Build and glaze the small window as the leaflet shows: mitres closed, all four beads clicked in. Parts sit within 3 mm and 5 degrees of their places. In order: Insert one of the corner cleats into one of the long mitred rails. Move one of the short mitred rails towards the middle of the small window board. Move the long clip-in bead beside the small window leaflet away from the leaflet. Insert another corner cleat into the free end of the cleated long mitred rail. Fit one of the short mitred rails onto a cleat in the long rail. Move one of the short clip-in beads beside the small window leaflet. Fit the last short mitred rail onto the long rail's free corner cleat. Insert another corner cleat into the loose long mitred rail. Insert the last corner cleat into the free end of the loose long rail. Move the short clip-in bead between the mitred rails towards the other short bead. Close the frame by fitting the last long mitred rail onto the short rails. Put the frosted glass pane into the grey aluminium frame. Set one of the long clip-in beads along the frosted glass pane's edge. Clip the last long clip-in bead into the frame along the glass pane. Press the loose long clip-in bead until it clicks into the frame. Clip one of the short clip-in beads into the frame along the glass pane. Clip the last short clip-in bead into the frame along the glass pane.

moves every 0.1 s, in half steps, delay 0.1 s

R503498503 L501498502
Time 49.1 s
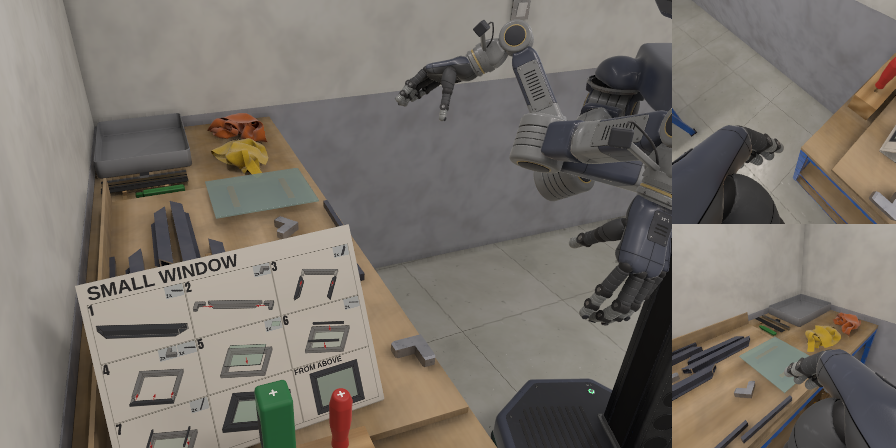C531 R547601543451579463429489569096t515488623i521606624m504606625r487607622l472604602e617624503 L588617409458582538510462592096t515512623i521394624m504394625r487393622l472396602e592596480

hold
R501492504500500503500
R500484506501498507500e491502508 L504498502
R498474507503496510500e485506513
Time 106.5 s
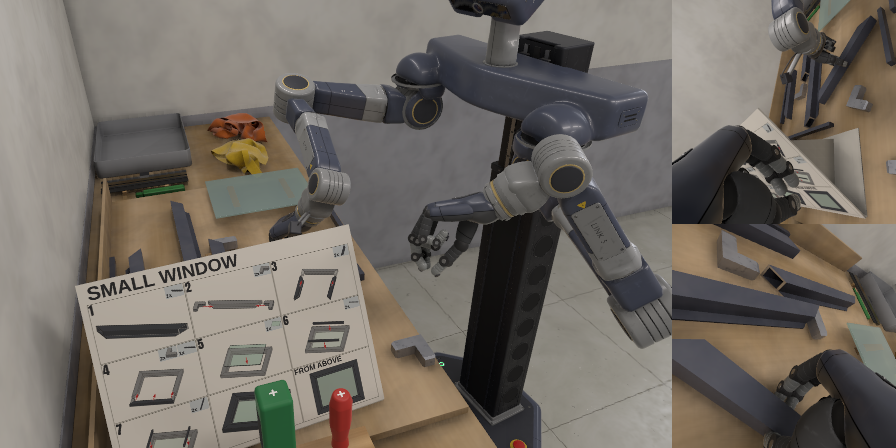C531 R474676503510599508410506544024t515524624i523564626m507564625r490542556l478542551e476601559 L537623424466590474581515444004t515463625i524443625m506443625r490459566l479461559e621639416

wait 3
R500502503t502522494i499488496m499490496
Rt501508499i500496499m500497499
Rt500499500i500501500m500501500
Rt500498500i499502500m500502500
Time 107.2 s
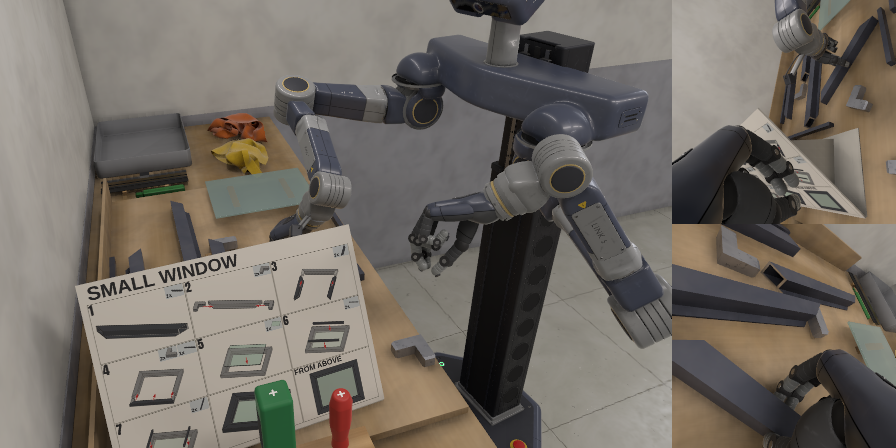C531 R474678503509599509410505544025t515523624i523563626m507564625r490542556l478542551e476602559 L537623424466590474581515444004t515463625i524443625m506443625r490459566l479461559e621639416

Rt500498500i499504500m500504500
R503500503t500497500i500504500m500504500
Rt500490500i500513500m500513500r500500503l501498502
Rt500492500i501512500r500499504l500499503
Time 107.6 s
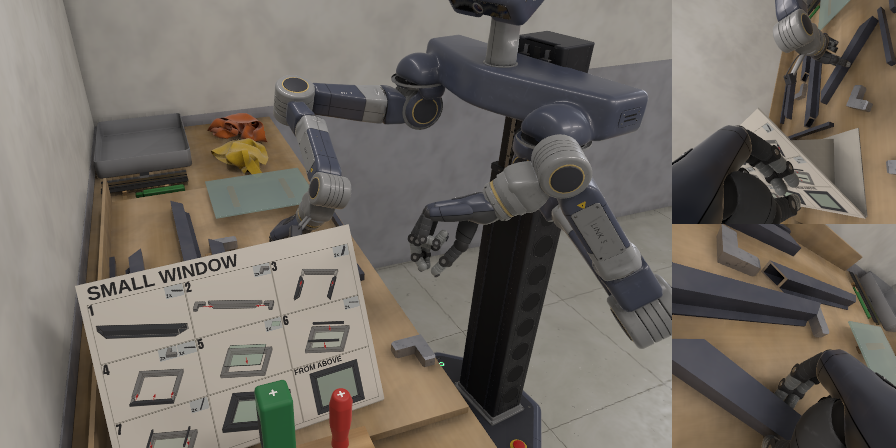C531 R474678503510599509410505544033t515520624i523568626m507568625r490542556l478542551e476602559 L537623424466590474581515444004t515463625i524443625m506443625r490459566l479461559e621639416

Rt500497500r500498507l501498506
Ri501503500r500500504l500499503
Rr500500504l501498503
Rr500500502l501499503
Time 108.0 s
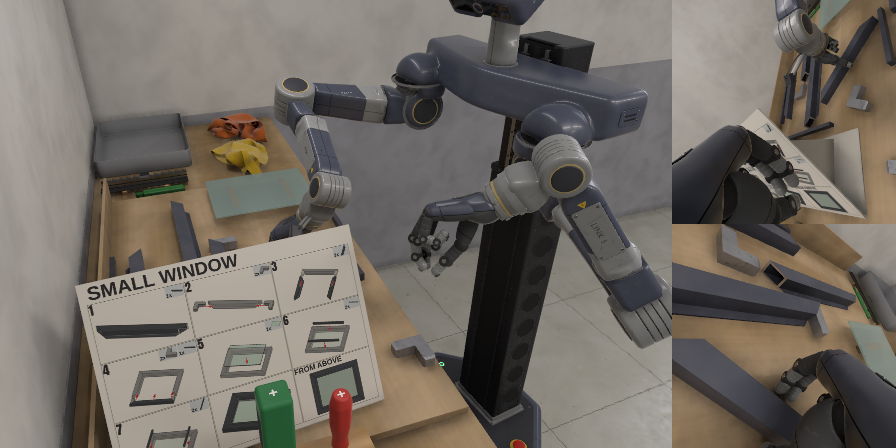C531 R474678503510599509410505544049t515515624i524579626m507579625r490541563l478539556e476602559 L537623424466590474581515444004t515463625i524443625m506443625r490459566l479461559e621639416

Rr500500502
Rr500500502
Rl500500501
R501494502t500504500i500495499m500496500r500499501
R501472502t500505500i500494499m500495500r500499501e503478500
R499448498500496500500i500494500m500495500
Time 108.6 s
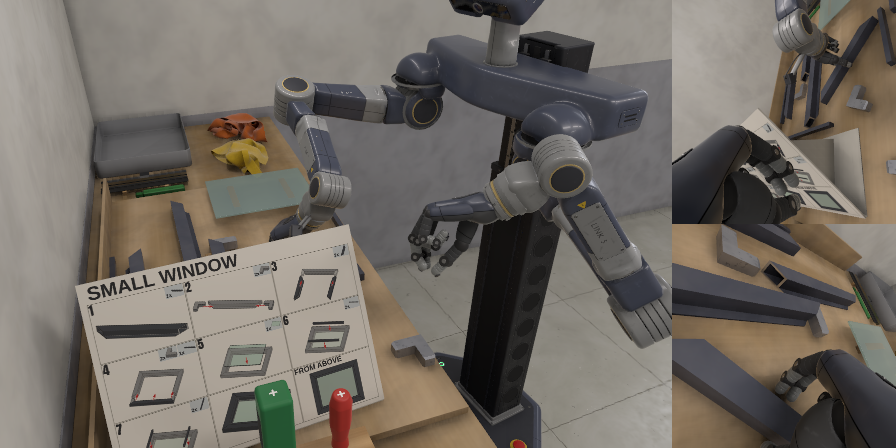C531 R474678503510599508410505544047t515516624i524578626m507578625r490541566l479539559e476602559 L537623424466590474581515444004t515463625i524443625m506443625r490459566l479461559e621639416

R493436485503480500500t500504500i500496500m500495500
R486440470506462500500t500504500i500496500m500495500
R480458454506448500500t500504500
R477474444506438500500t500502500m500499500e507480489
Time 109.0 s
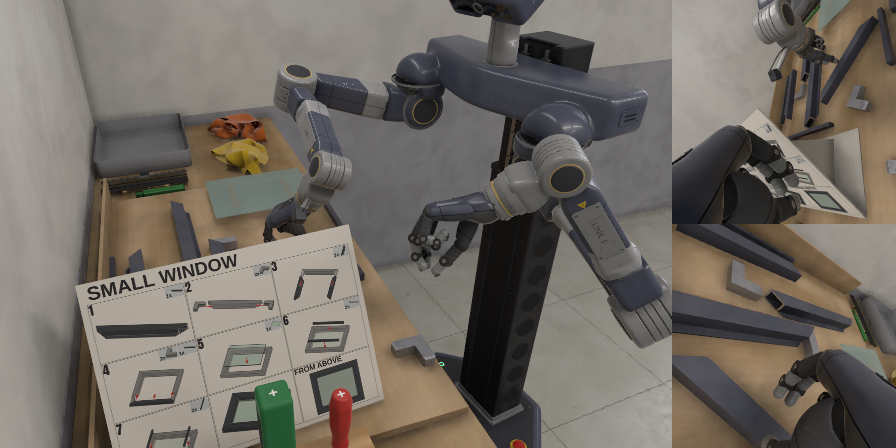C531 R472664498507599513403504525033t515522624i524570625m507570625r490540566l479539559e477593559 L537623424466590474581515444004t515463625i524443625m506443625r490459566l479461559e621639416

R474482441506432500500t501511498i499494499m500495498r500500498l500501499e506480492
R474486441505432503500t500503500i500499500m500498500r500500499l500501500
R474490444504432505500t501509498i499496499m500495499r500500498l500501498
R474492444503432503500t500496501i500503501m500503501r500500501l500500501
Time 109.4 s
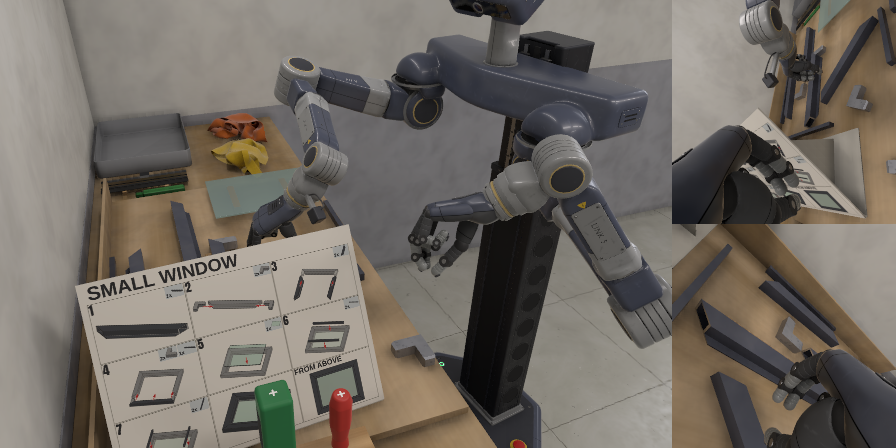C531 R466660485498598520403503474023t515528624i523567625m507567625r490540565l479539559e478591558 L537623424466590474581515444004t515463625i524443625m506443625r490459566l479461559e621639416

R474496444504432505500e498504504
R475500442502432506500e498506501
R477504444502432506500
R475506445501432504500
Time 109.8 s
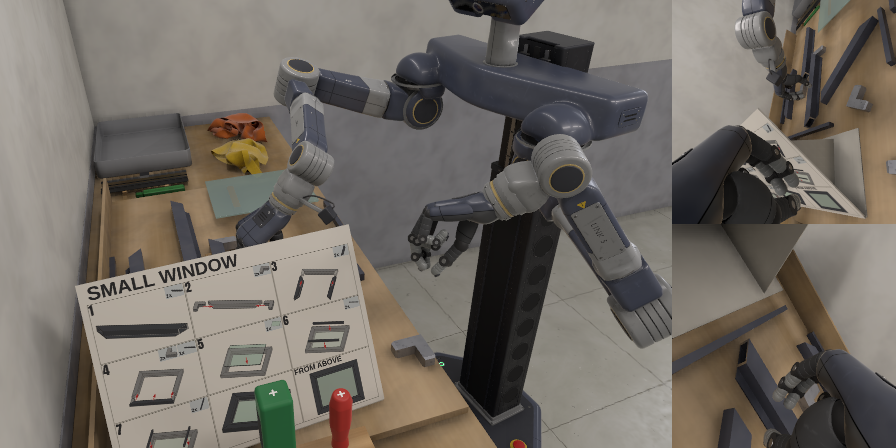C531 R460660471484597518429502430029t515525624i523569626m507569625r490540566l478539560e477593558 L537623424466590474581515444004t515463625i524443625m506443625r490459566l479461559e621639416

R475510445500432506500
R473514447500432506500e495540494
R476516447500434506500e498542488
R476516450498436507500
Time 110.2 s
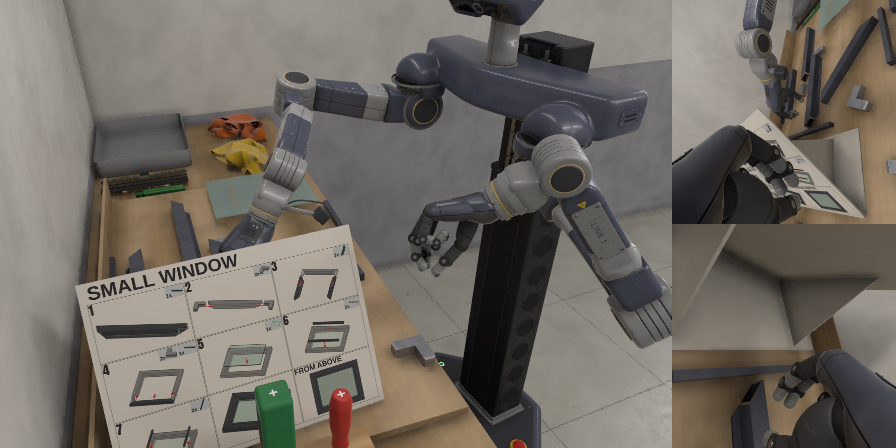C531 R454662460474596511467502406029t515525624i523569626m507569625r490540566l478539560e476599557 L537623424466590474581515444004t515463625i524443625m506443625r490459566l479461559e621639416

R476520452497438505500
R476520452497440505500
R479518460498446507500
R484514469497456505500
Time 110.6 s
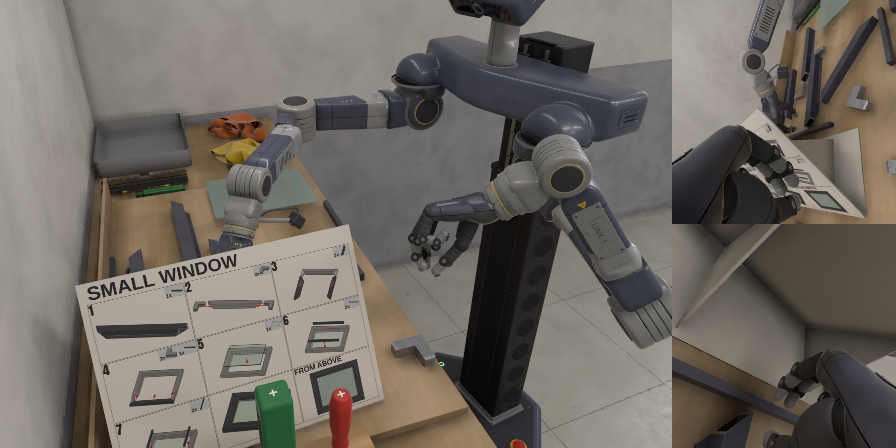C531 R449666448469595496514500401029t515525624i523569626m507569625r490540566l478539560e478612551 L537623424466590474581515444004t515463625i524443625m506443625r490459566l479461559e621639416

R490508482498472504500
hold
R501500502
hold
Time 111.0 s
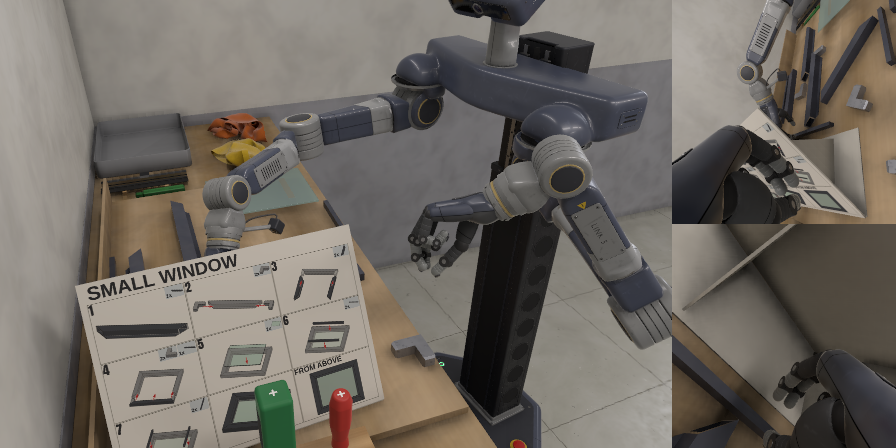C531 R446668442468594488535500406029t515525624i523569626m507569625r490540566l478539560e481617543 L537623424466590474581515444004t515463625i524443625m506443625r490459566l479461559e621639416

hold
R503512503
R503536503e505514496
R503548503
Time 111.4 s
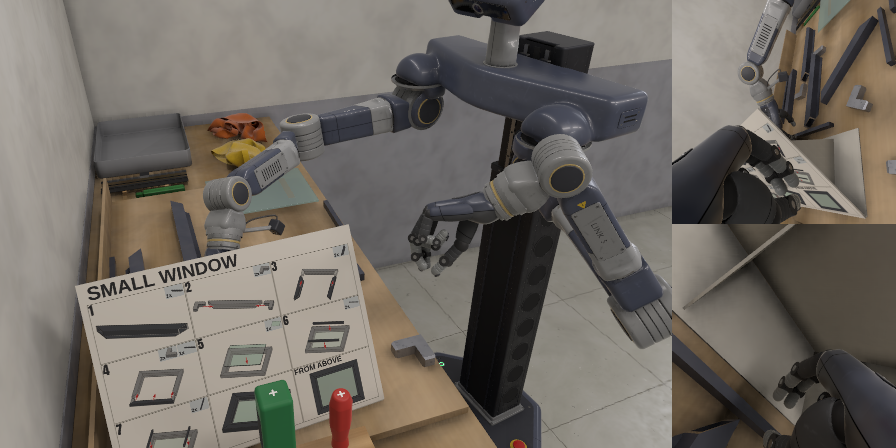C531 R446670442468594488535500406029t515525624i523569626m507569625r490540566l478539560e481619543 L537623424466590474581515444004t515463625i524443625m506443625r490459566l479461559e621639416

R503546503
R503534503
hold
hold
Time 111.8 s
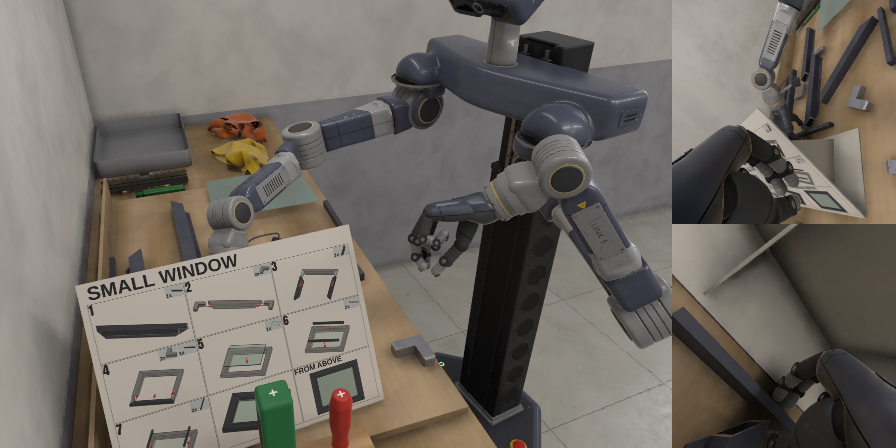C531 R447679442468594488535500406029t515525624i523569625m507569625r490540566l478539560e482623542 L537623424466590474581515444004t515463625i524443625m506443625r490459566l479461559e621639416

hold
Rt500501500i501499500m500499500
Rt500506500i501495500m500495500
hold
R501502504i500494500m500495500
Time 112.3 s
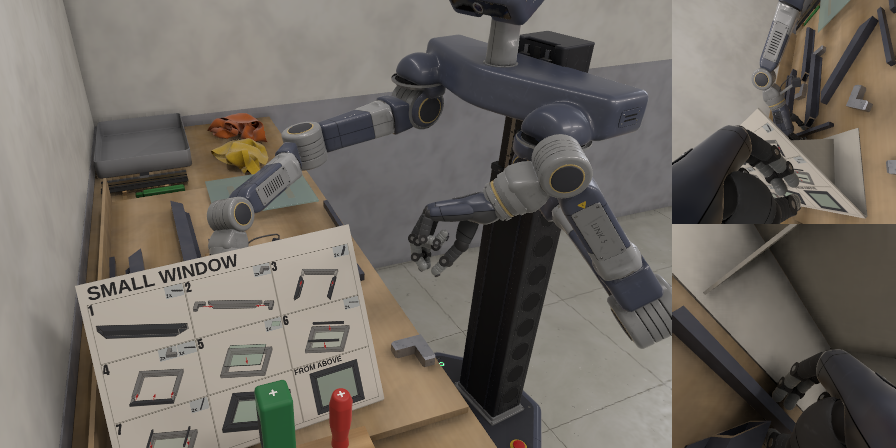C531 R447679442468594488535500406022t515529624i524566626m507566625r490540566l478539560e482623542 L537623424466590474581515444004t515463625i524443625m506443625r490459566l479461559e621639416

Rt500504500i500494500m500495500
Rt500504500i500494500m500495500
Rt500504500i500493499m500495500
Rt500504500i500493499m500495500
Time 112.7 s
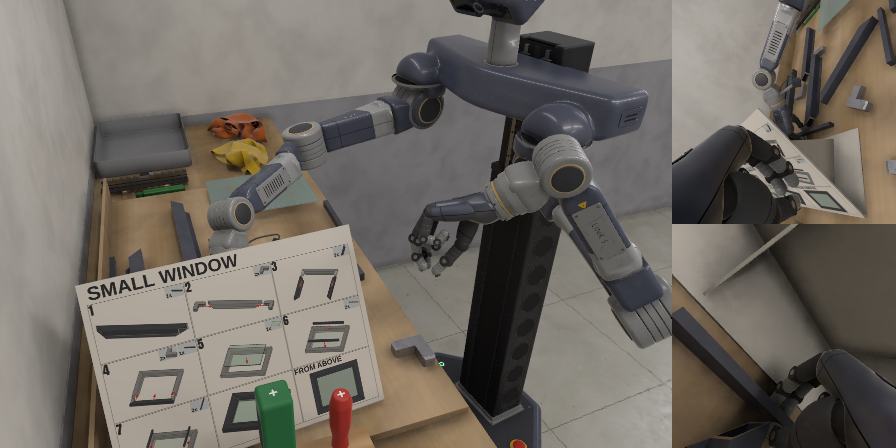C531 R447679442468594487535499406013t515533625i524562626m507561625r490540566l478539560e482623542 L537623424466590474581515444004t515463625i524443625m506443625r490459566l479461559e621639416

Rt500505500i500493500m500495500
Rt500502500i499499500m500499500
Rt501511496i499496498m499496498r500500499l501500499
Rt502519492i498492496m499493495r500500497l501500497
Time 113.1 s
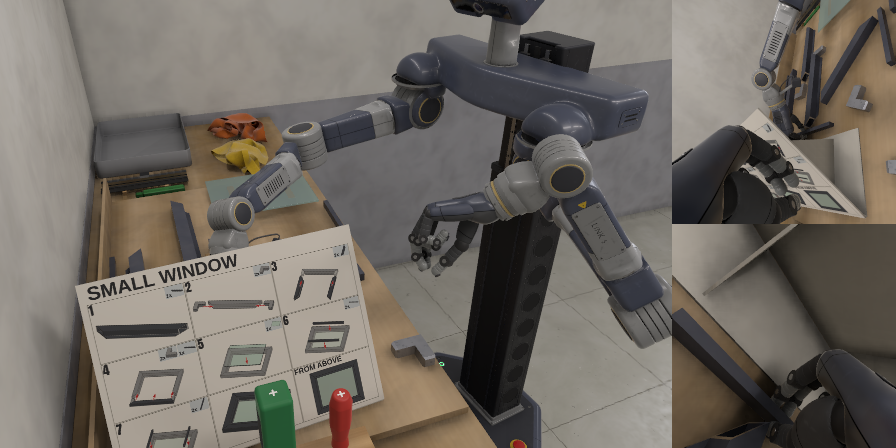C531 R447679442468594488535500406008t515535625i524558626m506558626r490540566l479539560e482623542 L537623424466590474581515444004t515463625i524443625m506443625r490459566l479461559e621639416

Rt502523490i498489495m499490494
Rt502521492r500500497
Rt502521492i498488496m499489496r500500497l501500498
Rl501500498
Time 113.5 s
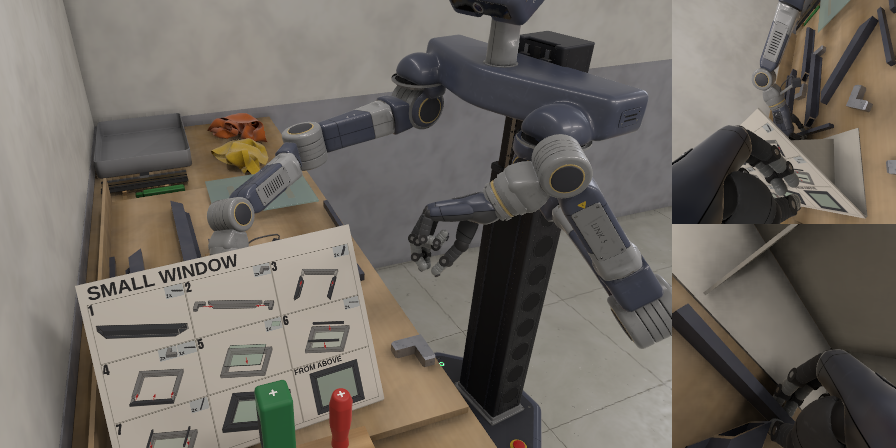C531 R447679442468594488535500406006t515537624i524558625m506558625r490540563l479539557e482623542 L537623424466590474581515444004t515463625i524443625m506443625r490459566l479461559e621639416

Rr500500497l500500498
R501486504m500490495r500500497l500500498
R501462504
R495440512500502500500t502518493i498490496m500491495r500501497l500501498
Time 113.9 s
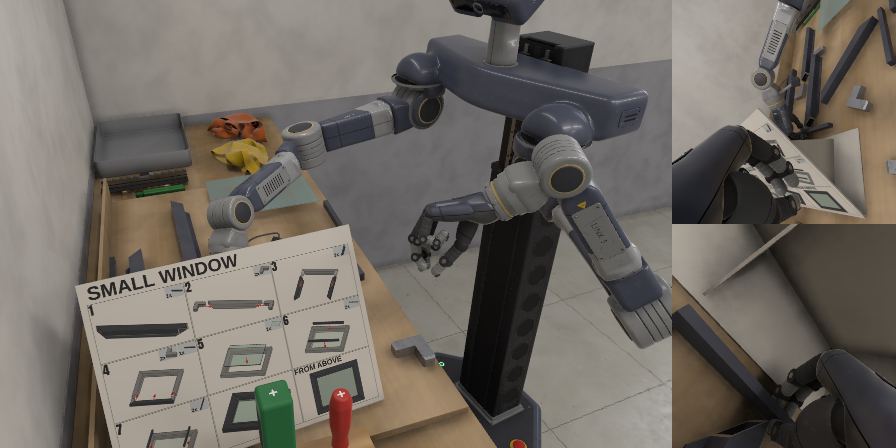C531 R446676442468594488535500406006t515536624i524557626m506557625r490540559l479539554e482621543 L537623424466590474581515444004t515463625i524443625m506443625r490459566l479461559e621639416

R488434529500508500500t501515495i498492497m500493497l500501498e485464528
R472444554500520500500e477464551
R455462580500532500500r499501499l500501499e476470575
R443474594500536500500l500501499e480474582
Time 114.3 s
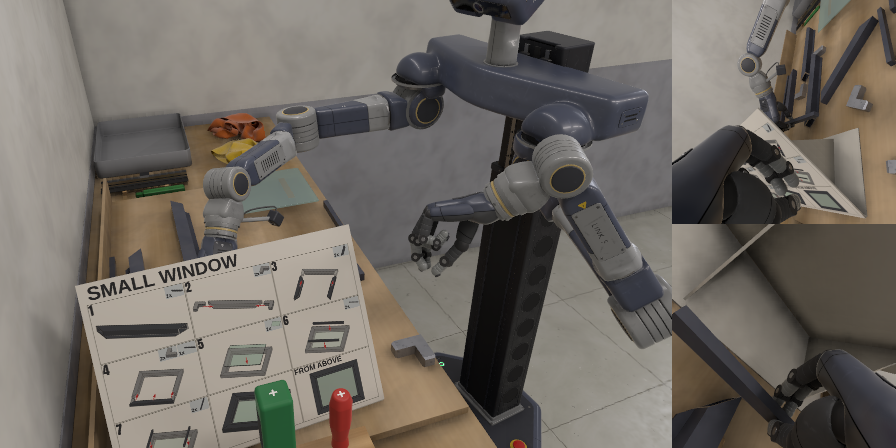C531 R441665451467594492524500403006t515536624i524557625m506558625r490541557l479540552e478615550 L537623424466590474581515444004t515463625i524443625m506443625r490459566l479461559e621639416

R442478598499538498500t502518494i498491497m499492496r500502499e485472578
R443478597500538500500t502520492i498490496m499491495e491468570
R444480599500538500500t502522491i498489495m499489494e496472566
R443484597500538500500m500490495e499476558
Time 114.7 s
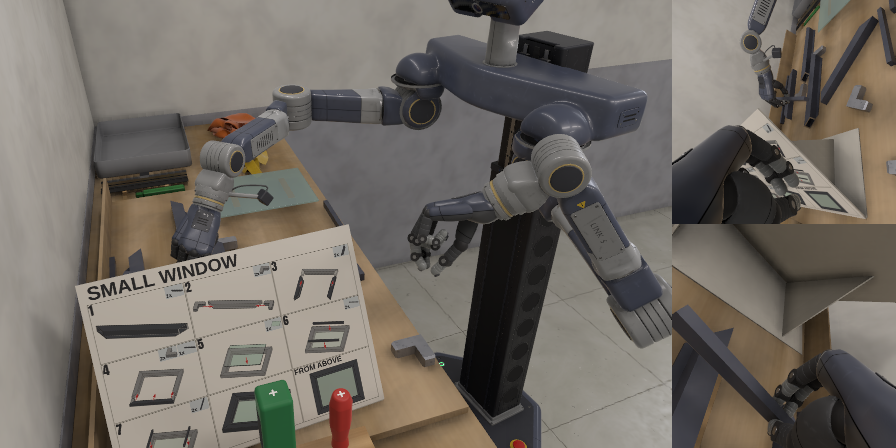C531 R428660472466594501495500400006t515536624i524557626m506557625r490542556l478541551e474608567 L537623424466590474581515444004t515463625i524443625m506443625r490459566l479461559e621639416

R442488598500538500500r499501500e501482551
R442492598500538500500t501515495i498492497m500493497e504484549
R442496598500538500500e506486545
R442498598502538499500e507488536
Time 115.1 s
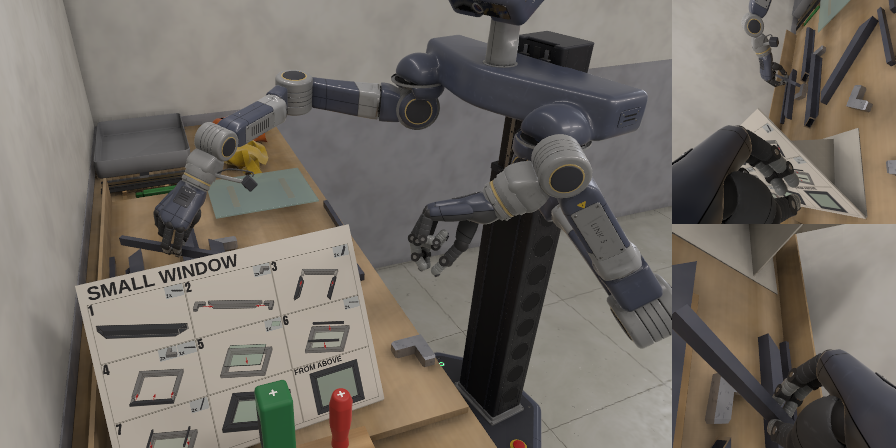C531 R414658494468594511466499406006t515536624i524557625m506558625r490543556l478541551e474604581 L537623425466590474581515444004t515463625i524443625m506443625r490459566l479461559e621639416

R442498598502540499500e507492530
R442502598500540500500e506494526
R442504598501538502500e505498522
R442508598501538502500e503500513
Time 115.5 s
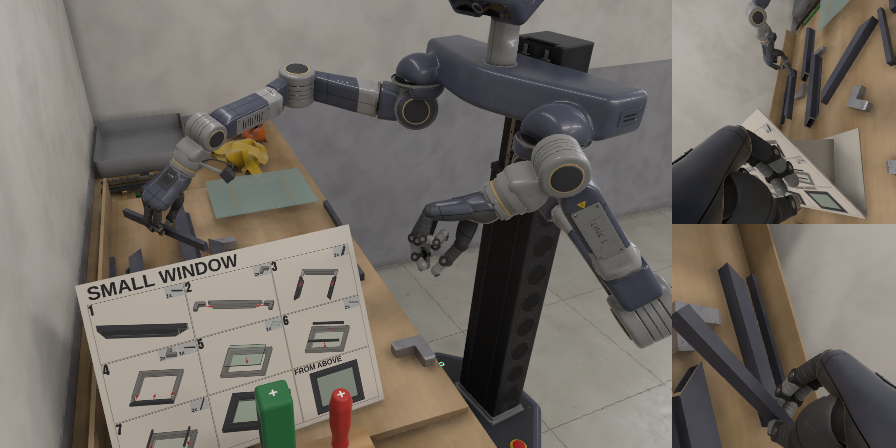C531 R401659516473594520440500420006t515536624i523557625m506558625r490543556l478541551e476601589 L537623425466590474581515444004t515463625i524443625m506443625r490459566l479461559e621639416

R442514598500538500500e501508507
R442516596500538500500e499510498
R442518596500538500500e498512491
R442518596501538502500t501517494i499491497m500492496
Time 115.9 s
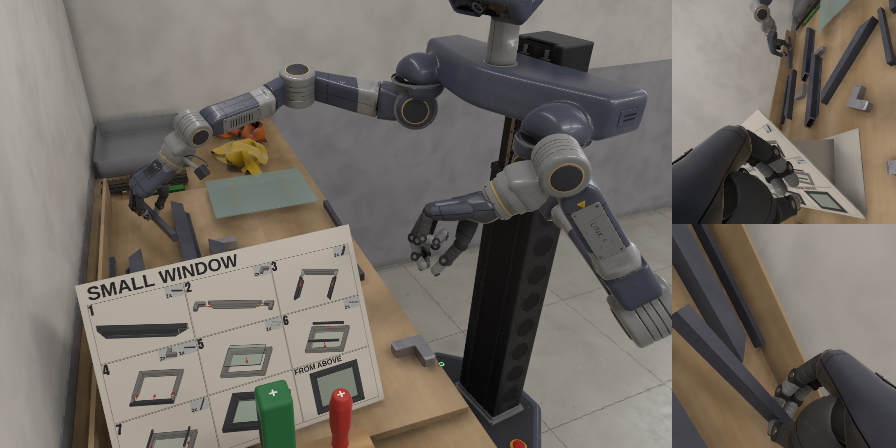C531 R387662537480594527419500441006t515536624i523557625m506558625r490543556l478541551e476602591 L537623425466590474581515444004t515463625i524443625m506443625r490459566l479461559e621639416

R442520596501538502500t502520492i499490496m499490495
R453530581501532502500t502522491i498489496m499489495
R468544558501522502500
R482550531500512500500
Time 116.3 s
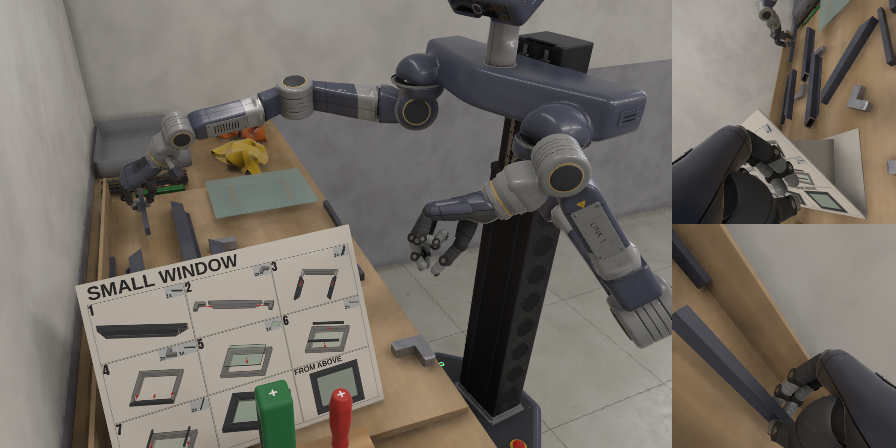C531 R375669556488594532407500464006t515536624i524557625m506557625r490543556l478541551e475608587 L537623425466590474581515444004t515463625i524443625m506443625r490459566l479461559e621639416

R493548511
R501532502501500502500
R504512499t501514495i499492497m500492496
hold
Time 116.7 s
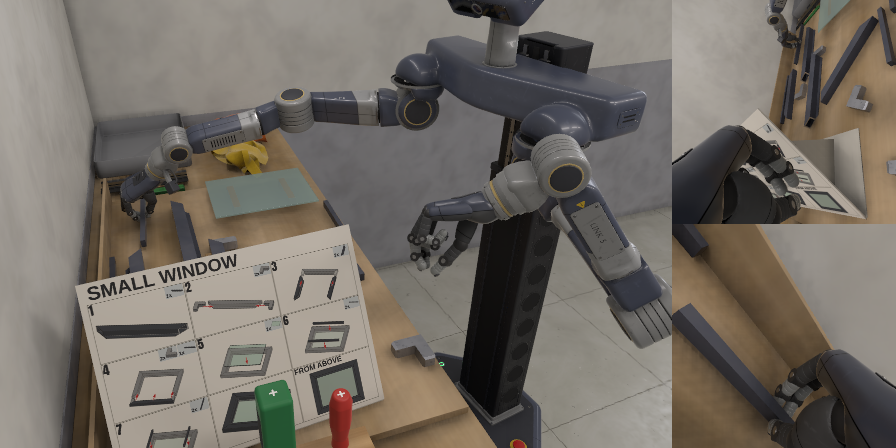C531 R373678559489594532405500468006t515536624i523558625m506557625r490543556l478541551e474615582 L537623425466590474581515444004t515463625i524443625m506443625r490459566l479461559e621639416

hold
Rt501515495
hold
hold
R504498499
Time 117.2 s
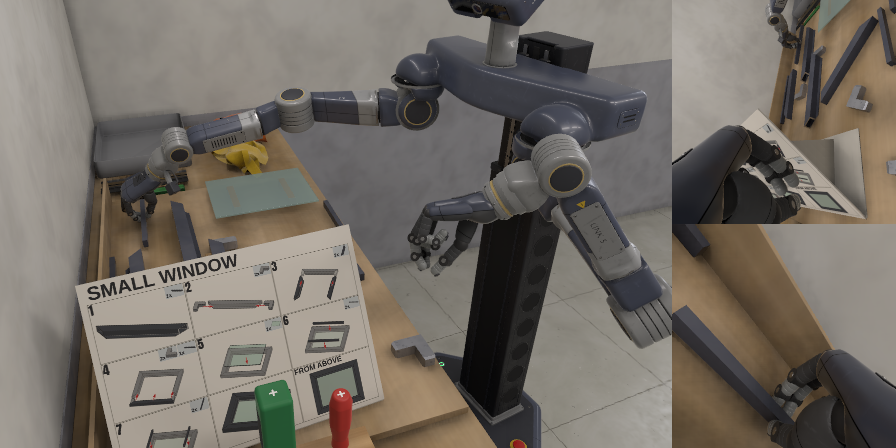C531 R373678559489594532405500467006t515536624i524557625m506557625r490543556l478541551e474615582 L537623425466590474581515444004t515463625i524443625m506443625r490459566l479461559e621639416

hold
hold
R504498502
R504500502
R505504503502498499500
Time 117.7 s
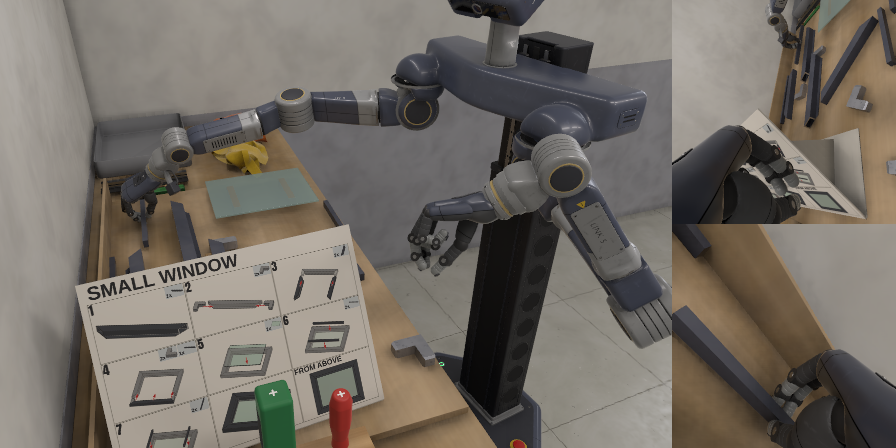C531 R373678559489594532405500467006t515536624i524557625m506557625r490543556l478541551e474615582 L537623425466590474581515444004t515463625i524443625m506443625r490459566l479461559e621639416

R507504502
hold
hold
hold
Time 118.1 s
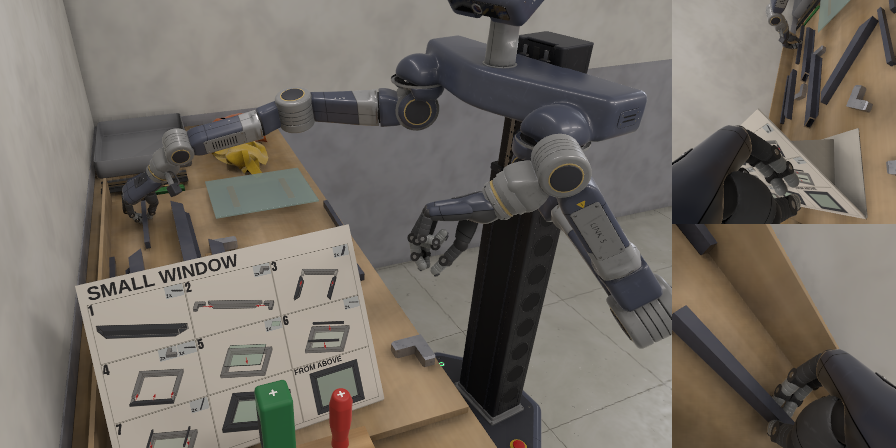C531 R374678559489594533406501467006t515536624i524557625m506557625r490543556l478541551e474615583 L537623425466590474581515444004t515463625i524443625m506443625r490459566l479461559e621639416

Rt501512496i499494498m499494497
Rt500504499i500498499m500498499
Rt500499500i500501500m500501500
Rt500498500i500502500m500502500
Rt500497500i500503500m500503500
Rt500496500i500504500m500504500
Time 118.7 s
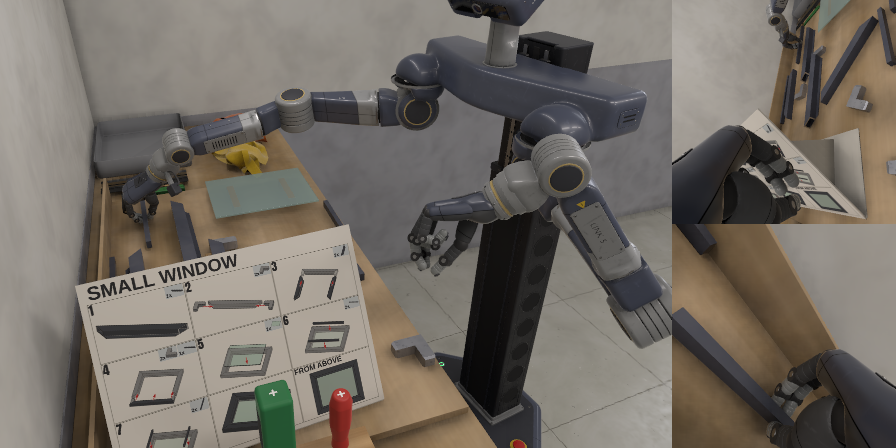C531 R374678559489594533406501467010t515534625i524559625m506559625r490543556l478541551e474615583 L537623425466590474581515444004t515463625i524443625m506443625r490459566l479461559e621639416

Rt500491500i500509500m500509500r500498503l500500503
Ri500508500m500508500r500499503l500499503
Rr500498506l501498506
Rt500498500i500503500r500499503
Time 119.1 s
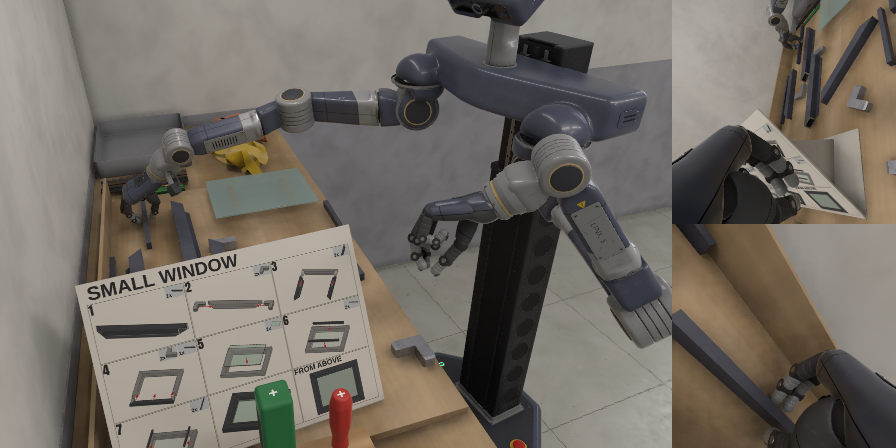C531 R374678559489594533406501467025t515526624i524566625m506567625r490542558l478541553e474615583 L537623425466590474581515444004t515463625i524443625m506443625r490459566l479461559e621639416

Rm500501500r500500502l500500503
Rr500500502l500500502
hold
Rr500500502
Rr500500502l501500501
hold
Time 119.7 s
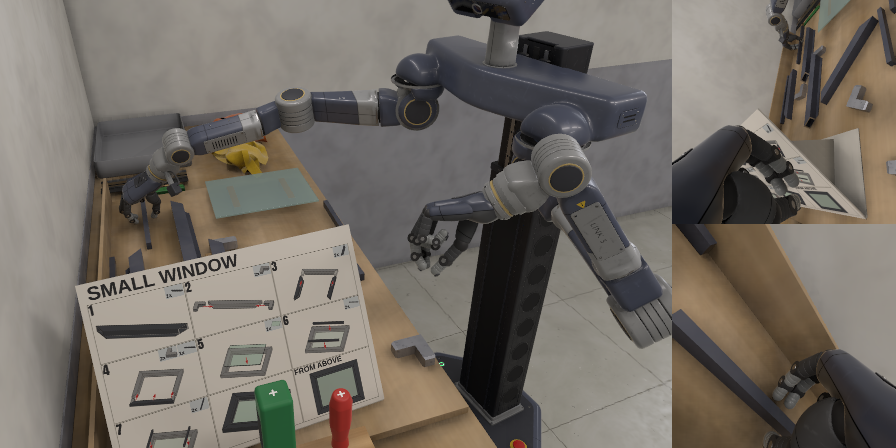C531 R374678559489594533406501467030t515524624i524569625m506569625r490541564l479539559e474615583 L537623425466590474581515444004t515463625i524443625m506443625r490459566l479461559e621639416

hold
R503470500t500495500i500506500m500506500r500499501e499480498
R507440499499498498500e501462510
R530428493497492500500t500495500
R558434482497484500500
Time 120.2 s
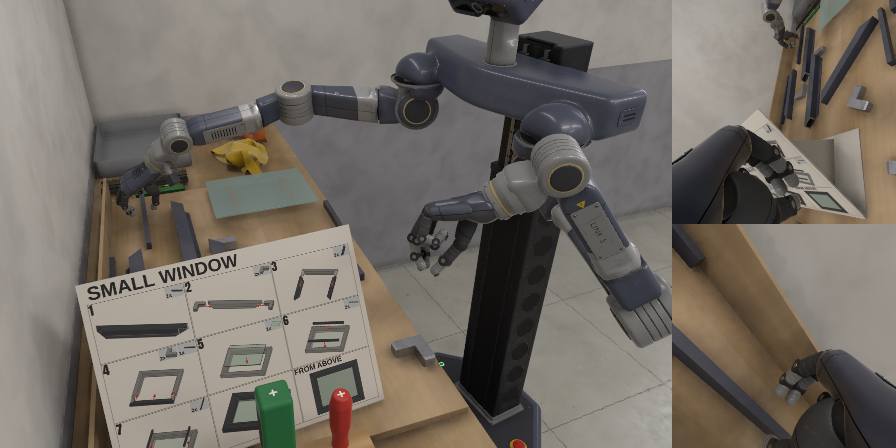C531 R376668558489594532407501464040t515520624i524575625m506575625r490540566l479539559e475608588 L536623424466590474581515444004t515463625i524443625m506443625r490459566l479461559e621639416

R583450478497478500500
R599468472496474498500e533456580
R607476465496470495500e537460569
R612480459496470495500
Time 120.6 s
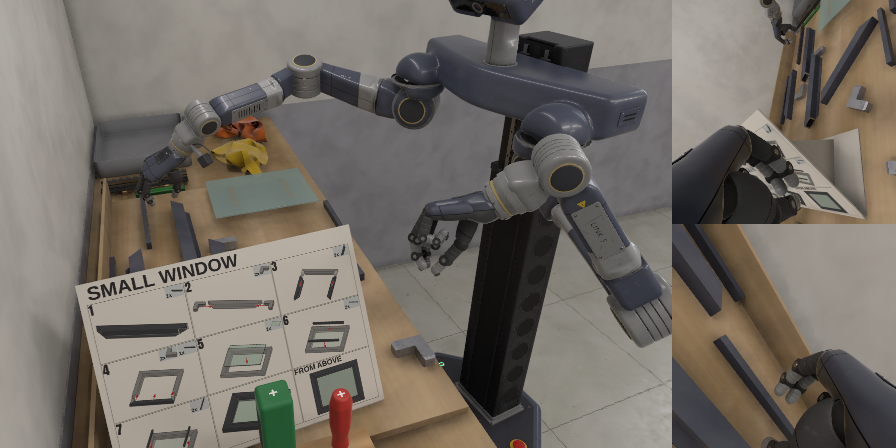C531 R393661553484595528414500449041t515519624i524575625m506575625r490540566l479539559e480600603 L537623425466590474581515444004t515463625i524443625m506443625r490459566l479461559e621639416

R614484452496472495500e531494552
R612488450496472495500e523508540
R608492446496474495500
R607498441496476495500
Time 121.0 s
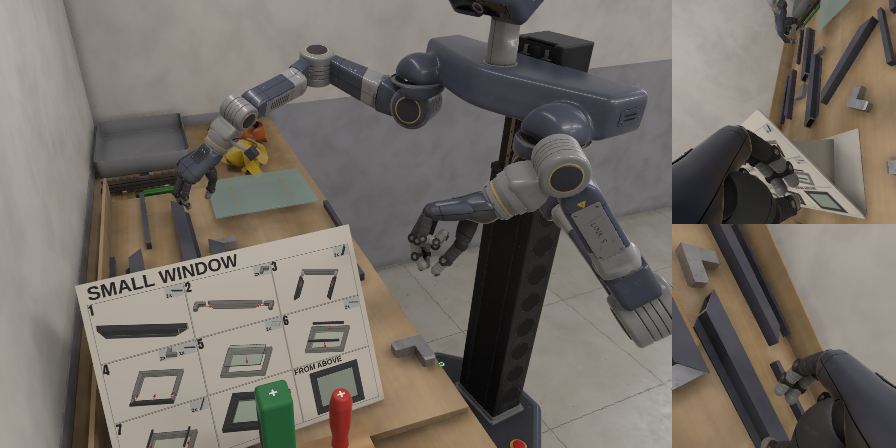C531 R418658542481596522427501432041t515519624i524575625m506575625r490540566l479539559e487596615 L537623425466590474581515444004t515463625i524443625m506443625r490459566l479461559e621639416

R605498438497478497500e504494505
R605500438497478497500e497512500
R604502437497478497500e491528495
R602504435496480495500e484522484
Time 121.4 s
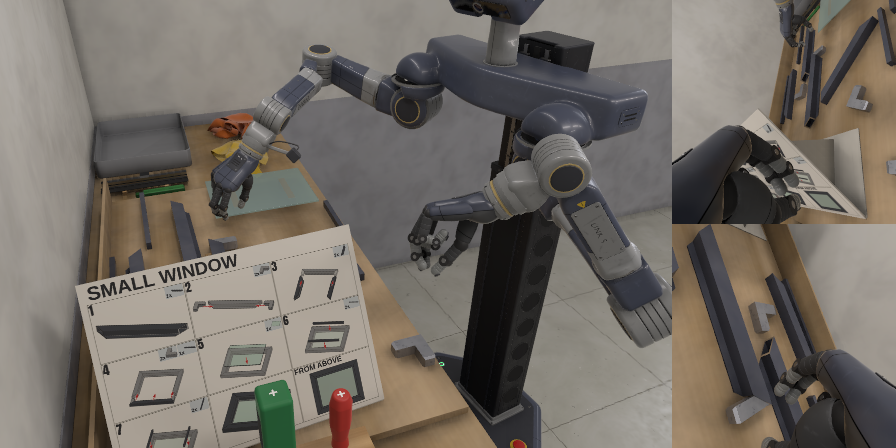C531 R441658529479596517440501420041t515519624i524575625m506575625r490540566l479539559e489597617 L537623425466590474581515444004t515463625i524443625m506443625r490459566l479461559e621639416

R597504432497480497500e477508470
R595508426497480497500e470502452
R589512420497480497500e466502440
R584512417499480496500
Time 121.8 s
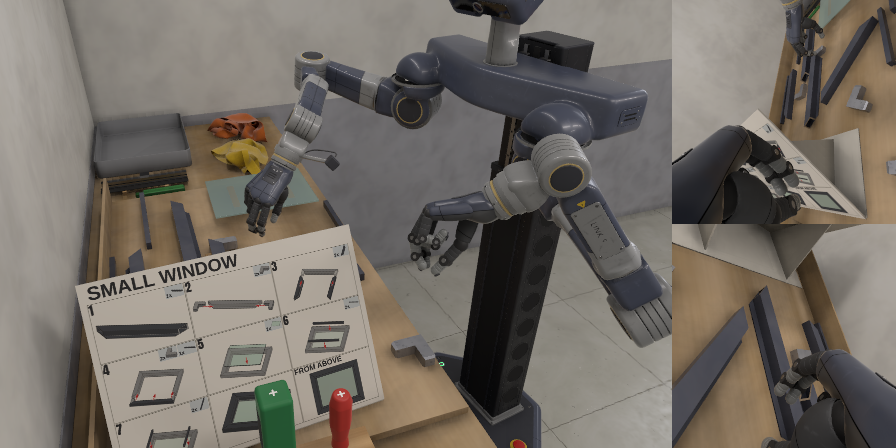C531 R465660511479597511454500411041t515519624i524575625m506575625r490540566l479539559e482600607 L537623425466590474581515444004t515463625i524443625m506443625r490459566l479461559e621639416

R579514413499482496500
R577516412497482497500e467514405
R577516412499482498500e472514404
R577516412499482498500e479518400
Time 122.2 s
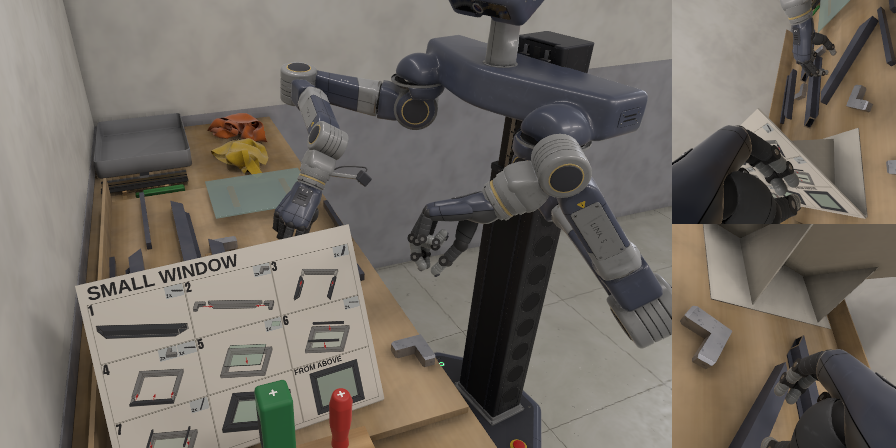C531 R480663493480598508466501406041t515519624i524575625m506575625r490540566l479539559e476602592 L537623424466590474581515444004t515463625i524443625m506443625r490459566l479461559e621639416

R576516413497482497500e489516400
R574514414497482497500e497514400
R563512429499484498500
R549510449499488498500
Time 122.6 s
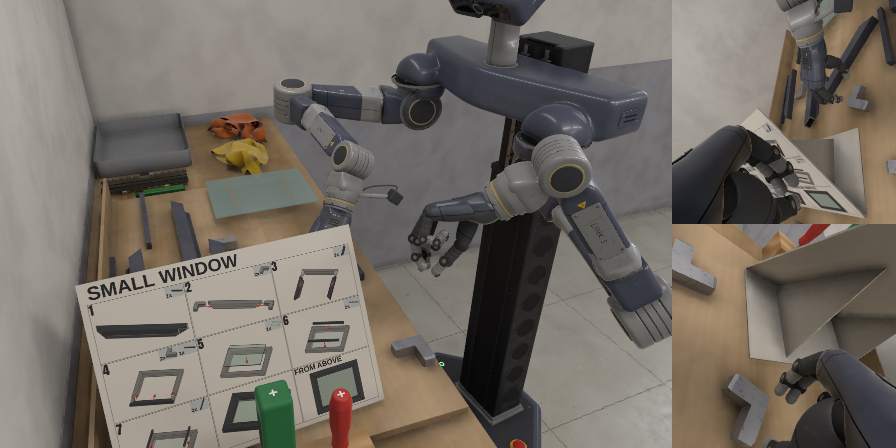C531 R499667472481598505480501402041t515519624i524575625m506575625r490540566l479539559e474606564 L537623424466590474581515444004t515463625i524443625m506443625r490459566l479461559e621639416

R527504473497494500500
R509500492497498500500
hold
hold
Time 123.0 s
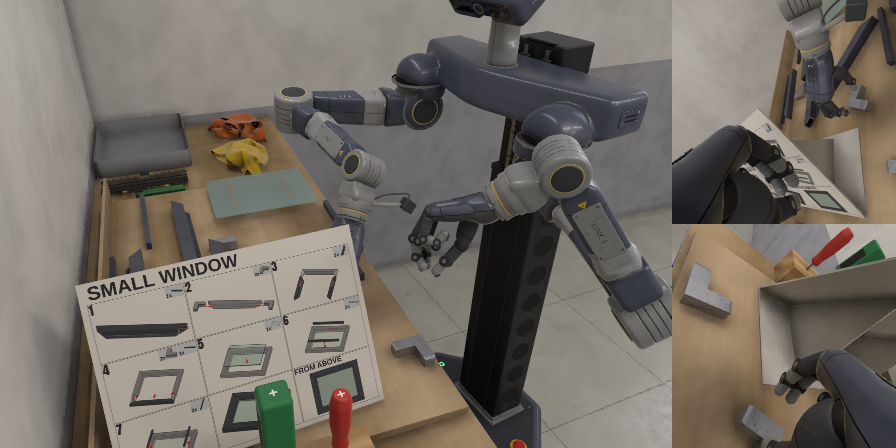C531 R502668468481598503483500401041t515519624i524575625m506575625r490540566l479539559e475607560 L537623424466590474581515444004t515463625i524443625m506443625r490459566l479461559e621639416

hold
hold
R500498503
R500498506
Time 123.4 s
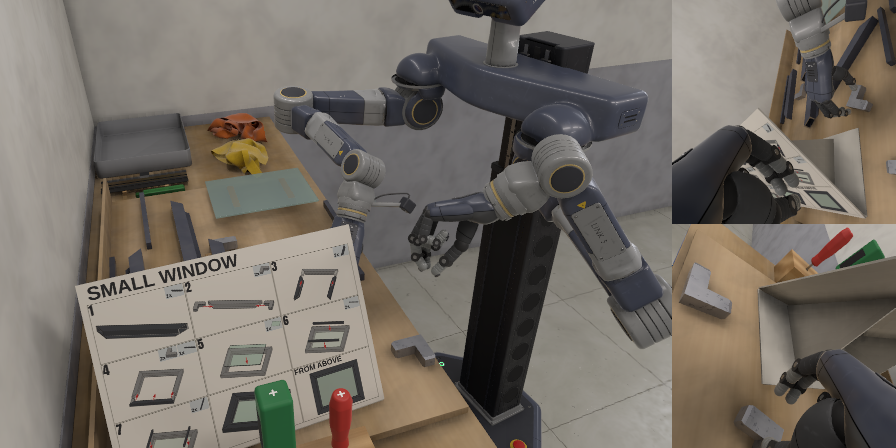C531 R502668468481598503483500401041t515519624i524575625m506575625r490540566l479539559e475608560 L537623424466590474581515444004t515463625i524443625m506443625r490459566l479461559e621639416

hold
hold
hold
R498524501
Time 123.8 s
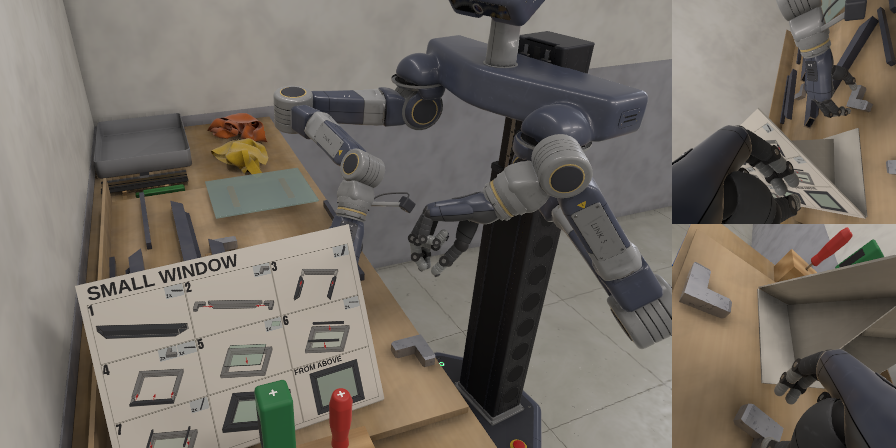C531 R502667469481598503483500401041t515519624i524575625m506575625r490540566l479539559e475608561 L537623424466590474581515444004t515463625i524443625m506443625r490459566l479461559e621639416

R498548501e500524494 Le500500500
R500552503
R500544503
R501526502
